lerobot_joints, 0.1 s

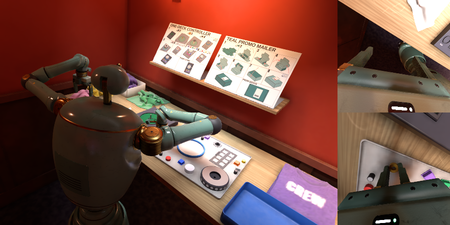R joints 111 45 -104 134 -120 95 -51, 378 -160 27, 0 1 -100, 94 34 0, 24. L joints 169 83 -130 122 164 -140 93, 366 399 199, 0 1 -100, 0 -100 -1, 110. Torso joints 231. Base. Camera -570 -565 826, 81 32 -49, 42 -90 11
{"right_j1.pos": 110.9, "right_j2.pos": 45.2, "right_j3.pos": -104.2, "right_j4.pos": 133.5, "right_j5.pos": -120.4, "right_j6.pos": 95.4, "right_j7.pos": -51.2, "right_grip.pos": 22, "left_j1.pos": 168.9, "left_j2.pos": 83.0, "left_j3.pos": -129.6, "left_j4.pos": 121.9, "left_j5.pos": 163.7, "left_j6.pos": -139.6, "left_j7.pos": 93.2, "left_grip.pos": 100, "t1.pos": 231.3, "forward.pos": 0.0, "left.pos": 0.0, "turn_left.pos": 0.0}

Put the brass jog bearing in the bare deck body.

{"right_j1.pos": 113.4, "right_j2.pos": 42.0, "right_j3.pos": -101.7, "right_j4.pos": 129.2, "right_j5.pos": -116.4, "right_j6.pos": 97.5, "right_j7.pos": -53.7, "right_grip.pos": 1, "left_j1.pos": 168.9, "left_j2.pos": 83.0, "left_j3.pos": -129.6, "left_j4.pos": 121.8, "left_j5.pos": 163.7, "left_j6.pos": -139.6, "left_j7.pos": 93.1, "left_grip.pos": 100, "t1.pos": 231.4, "forward.pos": -0.2, "left.pos": 0.0, "turn_left.pos": 0.0}
